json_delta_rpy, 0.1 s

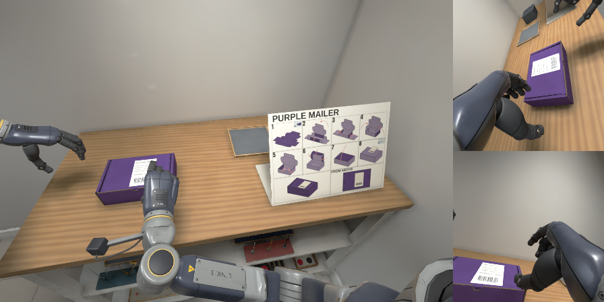R 488 124 169, 81 26 -52, 58 -26 77, 40, tips 15 9 124, 15 84 125, 7 43 74, -10 40 66, -22 39 60. L 591 374 173, 4 -9 -100, -41 91 -9, 68, tips 15 -5 124, 21 -89 125, 3 -89 125, -13 -89 122, -27 -89 109. Base. Head -10 42. Camera 116 -13 578, 73 -13 -67, -17 -98 0

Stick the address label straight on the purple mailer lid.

{"done": true}
